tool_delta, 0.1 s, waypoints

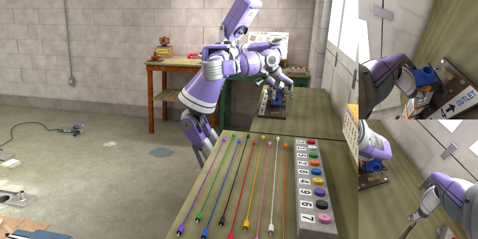R 528 438 1725, 0 100 0, 98 0 21, 54, tips 15 -1 124, 15 95 125, 6 43 74, -10 40 66. L 559 486 1946, 18 80 57, -95 -2 32, 40, tips 15 -10 124, 14 -85 125, 6 -45 63, -10 -43 56. Base. Camera 1499, 0 31 95, 100 0 0

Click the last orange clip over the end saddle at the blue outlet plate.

R501500499500500501499t500499500i500500500m500500499r500500500 L503499499499490503486t500465493i504535493m500500500r500500500 B500500500
